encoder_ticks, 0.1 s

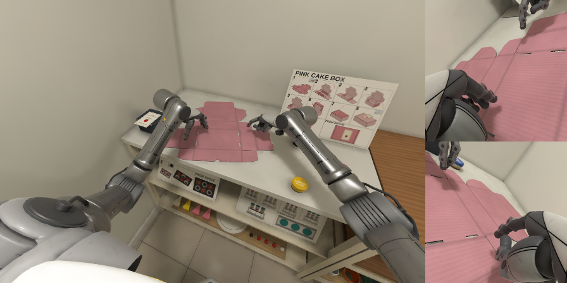R joints 58 12 -40 70 54 -56 -10, 775 82 909, 11 17 -98, 53 82 21, 0, tips 27 86 101, 31 119 131, 6 43 71, -11 40 63. L joints 24 30 1 110 37 -92 2, 647 355 924, 2 -1 -100, -95 30 -2, 104, tips 9 10 133, 25 -112 135, 6 -113 135, -11 -113 131. Torso joints 729. Base. Head 25 43. Camera 132 36 1432, 66 30 -69, 42 -91 0
2704,2190,1597,2840,2668,1414,1937,0,27,86,101,31,119,131,6,43,71,-11,40,63,2325,2392,2057,3304,2469,999,2074,104,9,10,133,25,-112,135,6,-113,135,-11,-113,131,729,0,0,2048,2327,2540

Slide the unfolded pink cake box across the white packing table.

2705,2190,1597,2840,2668,1414,1937,0,28,86,101,31,119,131,6,43,70,-11,40,63,2327,2393,2057,3303,2474,998,2070,104,9,10,133,25,-112,135,7,-113,135,-11,-113,131,729,0,0,2048,2326,2540
